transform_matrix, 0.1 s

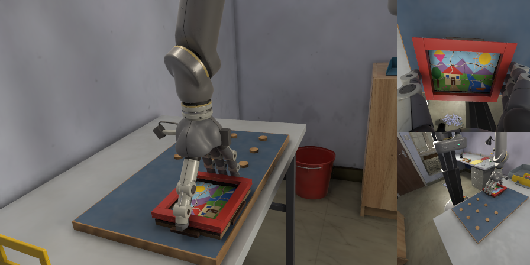R 442 308 815, 0 0 -100, 23 -97 0, 152, tips 0 -104 168, 30 102 171, 0 102 171, -30 102 171. Base. Camera 37 768 1182, 62 -70 -35, -77 -63 -9
matrix: 0.972 0.235 0.003 0.442 0.235 -0.972 -0.003 0.308 0.002 0.003 -1.000 0.815; gripper: 0.152; thumb: 0.000 -0.104 0.168; index: 0.030 0.102 0.171; middle: 0.000 0.102 0.171; ring: -0.030 0.102 0.171
base: 0.000 0.000 0.000

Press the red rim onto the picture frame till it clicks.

matrix: 0.972 0.234 0.001 0.442 0.234 -0.972 -0.003 0.309 0.000 0.003 -1.000 0.815; thumb: 0.000 -0.079 0.179; index: 0.030 0.088 0.177; middle: 0.000 0.088 0.177; ring: -0.030 0.090 0.176
